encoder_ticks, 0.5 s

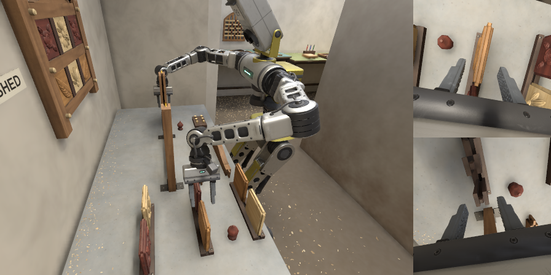R joints 91 54 -105 82 93 -76 -62, 498 -336 161, 0 0 -100, -100 0 0, 50. L joints 103 71 -122 101 71 -81 -56, 408 464 161, 0 37 -93, 100 0 0, 55. Torso joints 387. Base. Camera 509 930 695, -19 -83 -53, -98 21 3
3084,2657,852,2981,3105,1184,1340,50,3216,2856,658,3196,2856,1126,1409,55,387,0,0,2048

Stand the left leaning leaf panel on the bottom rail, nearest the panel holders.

3084,2657,852,2980,3105,1184,1340,50,3164,2838,650,3177,2838,1180,1435,55,387,0,0,2048
